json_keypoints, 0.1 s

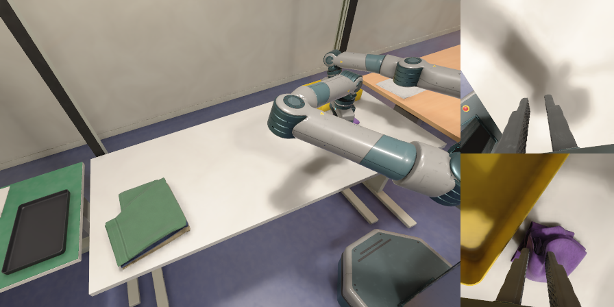R 723 -96 51, -39 -1 -92, -85 -37 37, 26. L 494 172 142, 0 0 -100, 90 -44 0, 24. Base. Camera -36 863 886, 65 -26 -71, -46 -88 -9
{"right": {"points": [770.1, -95.2, 161.6, 742.6, -87.9, 42.8, 703.6, -104.6, 59.6]}, "left": {"points": [494.5, 172.0, 262.0, 514.3, 162.4, 142.0, 474.5, 181.7, 142.0]}, "base": [0.0, 0.0, 0.000]}

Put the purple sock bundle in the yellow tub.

{"right": {"points": [762.8, -95.8, 179.8, 744.6, -87.7, 59.2, 704.4, -104.7, 72.8]}, "left": {"points": [494.5, 171.9, 262.1, 514.4, 162.3, 142.0, 474.5, 181.6, 142.1]}, "base": [0.0, 0.1, 0.000]}
